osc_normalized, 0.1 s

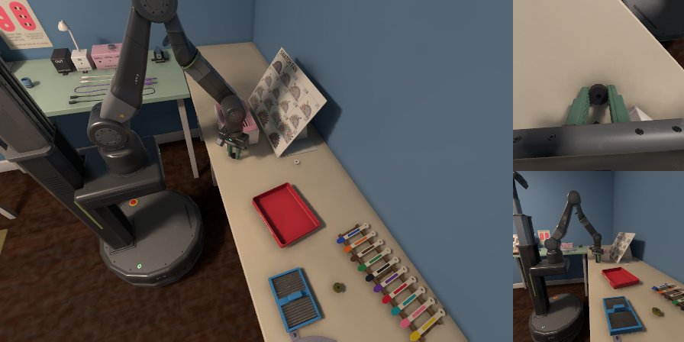R 462 -103 15, 0 0 -100, -68 73 0, 24. Base. Camera 256 -737 749, 28 56 -78, 93 -37 7

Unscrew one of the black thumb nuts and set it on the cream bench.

[0.000, 0.000, 0.000, 0.000, 0.000, 0.000, 0.20, 0.000, 0.000, 0.000]
